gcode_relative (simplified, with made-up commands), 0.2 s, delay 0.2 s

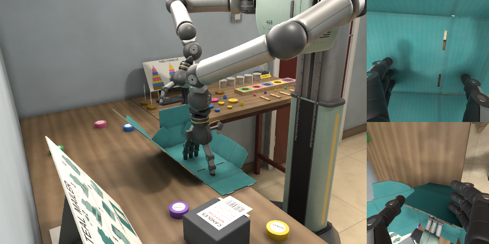R 522 -166 151, 50 13 -86, -86 -1 -50, 85, tips 0 -52 145, 23 50 147, 0 50 147, -23 46 147. L 547 91 18, 0 0 -100, -1 100 0, 126, tips 0 73 145, 23 -71 146, 0 -71 146, -23 -71 147. Base. Camera 1042 947 566, -42 -83 -37, -88 47 -5

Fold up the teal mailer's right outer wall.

T1 G91 G1 X-0.4 Y18.9 Z-1.1 A0.5 B0.0 C0.0 S83.6
T1 M100 (ring) 0.0 1.1 -0.2
T2 G91 G1 X0.0 Y0.0 Z0.0 A0.0 B0.0 C0.0 S110.5
T2 M100 (middle) 0.0 1.0 0.6
